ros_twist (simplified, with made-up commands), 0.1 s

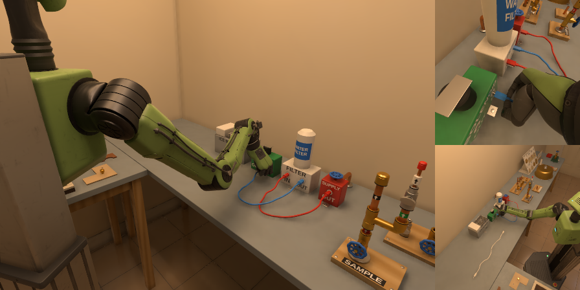R 578 -440 38, 46 9 -88, -51 -79 -35, 0, tips 18 36 106, 19 56 108, 7 44 71, -10 40 63. Base. Camera -377 -497 567, 89 24 -40, 26 -97 0

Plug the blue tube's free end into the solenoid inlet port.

twist: {linear: {x: 0.022, y: -0.015, z: 0.008}, angular: {x: 0.00, y: 0.00, z: 0.00}}
gripper: {position: 0.001}
thumb: {thumb_x: 0.001, thumb_y: 0.024, thumb_z: -0.019}
index: {index_x: 0.003, index_y: -0.019, index_z: -0.017}
middle: {middle_x: 0.000, middle_y: 0.000, middle_z: 0.000}
ring: {ring_x: 0.000, ring_y: 0.000, ring_z: 0.000}
cmd_vel: {linear: {x: 0.000, y: 0.000}, angular: {z: 0.00}}
